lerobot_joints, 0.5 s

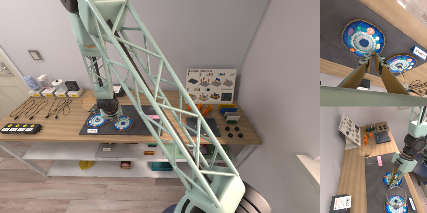R joints -15 46 122 35 -18 -15, 810 154 48, 48 -5 -88, 10 99 0, 12. Torso joints 147. Base. Camera 54 172 784, 66 -34 -67, -46 -89 0
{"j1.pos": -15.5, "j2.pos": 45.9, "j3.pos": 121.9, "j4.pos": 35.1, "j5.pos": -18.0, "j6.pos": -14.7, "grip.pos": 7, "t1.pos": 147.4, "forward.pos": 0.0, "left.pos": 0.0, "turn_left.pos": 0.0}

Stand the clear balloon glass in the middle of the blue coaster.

{"j1.pos": -15.5, "j2.pos": 45.3, "j3.pos": 122.1, "j4.pos": 35.7, "j5.pos": -17.7, "j6.pos": -15.3, "grip.pos": 16, "t1.pos": 147.4, "forward.pos": 0.0, "left.pos": 0.0, "turn_left.pos": 0.0}
